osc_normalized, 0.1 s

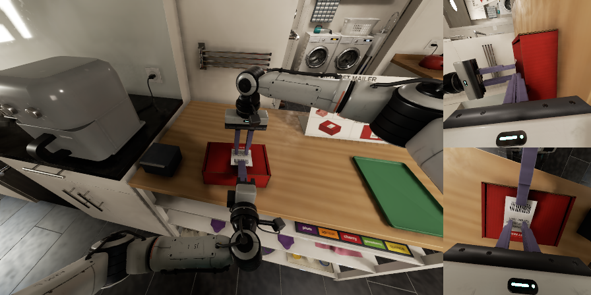R 543 -76 959, 0 0 -100, 8 100 0, 26. L 474 -71 958, 98 -7 -16, -16 2 -99, 0. Base. Head 0 45. Camera 151 0 1364, 71 0 -70, 0 -100 0

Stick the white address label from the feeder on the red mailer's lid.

[0.000, 0.000, 0.000, 0.000, 0.000, 0.000, 0.59, -0.049, 0.006, 0.010, 0.000, 0.000, 0.000, 0.81, 0.000, 0.000, 0.000, 0.000, 0.000]
